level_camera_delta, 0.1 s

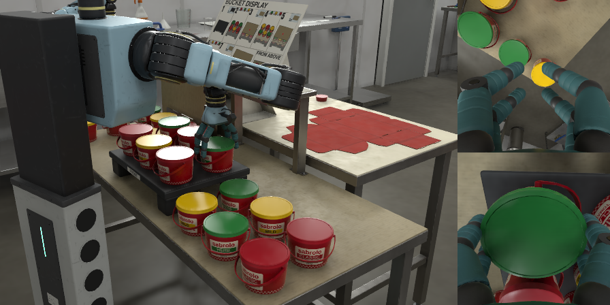R -41 528 1377, 0 100 0, -80 0 -60, 105, tips 19 -60 132, 19 61 132, -19 61 132, -19 -61 132. L -450 329 1851, 0 100 0, -35 0 -94, 19, tips 19 17 131, 19 -19 131, -19 -18 132, -19 18 132. Base. Camera 675, 0 37 93, 100 1 0

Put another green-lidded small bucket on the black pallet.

R500501500500500500486t499514503i501477503m501476503r501522502 L500500500500500500496t500499500i500502500m500503500r500497500 B500500500
